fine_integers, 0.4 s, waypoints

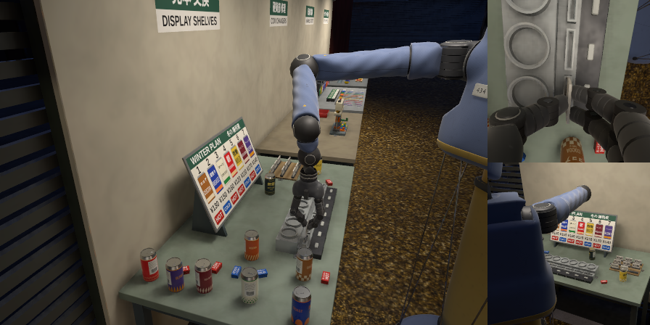R 696 -202 114, -4 1 -100, -76 64 4, 0, tips 0 -10 176, 15 10 177, -15 10 177. Base. Camera 1284 726 797, -32 -87 -38, -94 35 -1
69620,-20197,11392,13124,-28238,-416,0,0,-1041,17551,1517,988,17741,-1517,965,17726,0,0,0

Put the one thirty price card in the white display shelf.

69806,-19836,10747,13154,-28321,-463,16,0,1336,16227,1517,-916,16833,-1517,-879,16828,2,0,5
